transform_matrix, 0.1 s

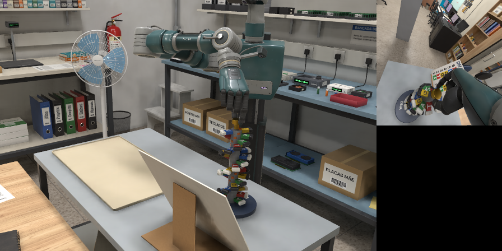R 573 5 1131, 1 1 -100, 93 37 2, 16, tips 12 25 124, 18 69 126, 7 45 63, -10 43 56, -22 42 51. Base. Camera 1581 106 1457, -92 -22 -33, -24 97 2
matrix: -0.369 0.929 0.015 0.573 0.929 0.369 0.007 0.005 0.001 0.016 -1.000 1.131; gripper: 0.016; thumb: 0.012 0.025 0.124; index: 0.018 0.069 0.126; middle: 0.007 0.045 0.063; ring: -0.010 0.043 0.056; little: -0.022 0.042 0.051
base: 0.000 0.000 0.000

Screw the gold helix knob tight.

matrix: -0.369 0.929 0.014 0.573 0.929 0.369 0.007 0.005 0.001 0.016 -1.000 1.131; gripper: 0.023; thumb: 0.013 0.020 0.124; index: 0.016 0.073 0.126; middle: 0.007 0.044 0.069; ring: -0.010 0.043 0.060; little: -0.021 0.040 0.056
